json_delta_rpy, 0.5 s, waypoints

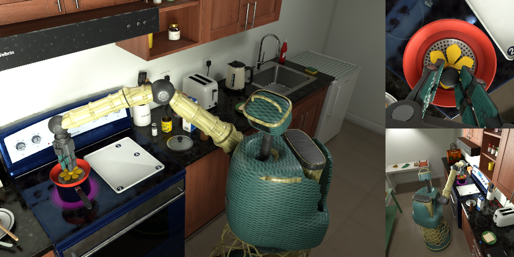R 929 -257 182, 0 0 -100, -89 45 0, 30. Base. Camera 581 1020 1224, -16 -81 -57, -98 18 2

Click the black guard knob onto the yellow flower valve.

{"arm": {"position": {"x": -0.2, "y": 0.1, "z": -7.6}, "rotation": {"roll": -0.1, "pitch": -0.1, "yaw": 0.0}, "grip": 0.00}, "base": {"forward": 0.1, "left": 0.0, "turn_left": 0.0}}
